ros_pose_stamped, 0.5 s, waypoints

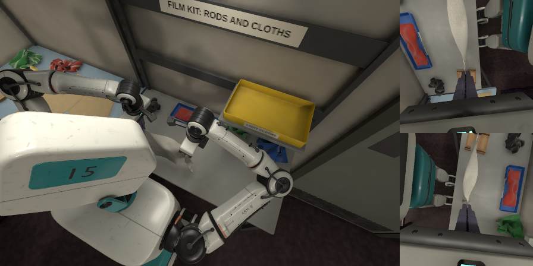R 325 -88 302, 0 21 -98, 100 -1 -1, 2. L 329 147 301, 1 17 -99, -100 1 -1, 2. Base. Camera 77 -259 973, 44 22 -87, 43 -90 -1
right_pose: {position: {x: 0.3249, y: -0.0879, z: 0.3020}, orientation: {x: -0.708, y: -0.699, z: -0.072, w: 0.075}}
right_gripper: {position: 0.0018}
left_pose: {position: {x: 0.3290, y: 0.1466, z: 0.3012}, orientation: {x: -0.700, y: 0.709, z: 0.057, w: 0.062}}
left_gripper: {position: 0.0018}
base: {forward: 0.0000, left: 0.0000, turn_left: 0.000}

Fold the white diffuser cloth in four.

right_pose: {position: {x: 0.3163, y: -0.0606, z: 0.2833}, orientation: {x: -0.711, y: -0.701, z: -0.032, w: 0.031}}
right_gripper: {position: 0.0004}
left_pose: {position: {x: 0.3197, y: 0.1808, z: 0.2842}, orientation: {x: -0.700, y: 0.709, z: 0.056, w: 0.062}}
left_gripper: {position: 0.0035}
base: {forward: -0.0001, left: 0.0000, turn_left: 0.000}
